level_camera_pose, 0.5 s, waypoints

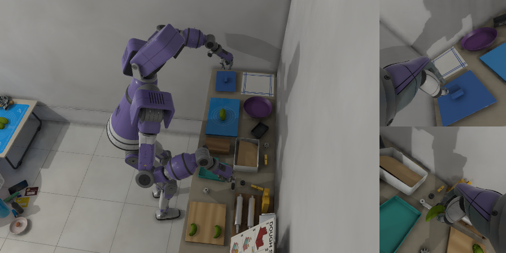R 95 1528 887, 0 100 -1, 99 0 -15, 17, tips 15 33 124, 23 65 125, 6 64 125, -10 41 63. L 159 1504 1686, 0 100 0, -100 0 10, 5, tips 15 -33 125, 15 -61 126, 6 -44 74, -10 -40 66. Base. Camera 1631, -4 78 63, 100 5 0
R524882472500600499599500485017t500500500i500500500m500500500r500500500 L540876672500600500400500510005t500500500i500500500m500500500r500500500 B500500500

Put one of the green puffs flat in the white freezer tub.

R550882511500600500599500485012t500502500i500498500m500498500r500500501 Lm500500499
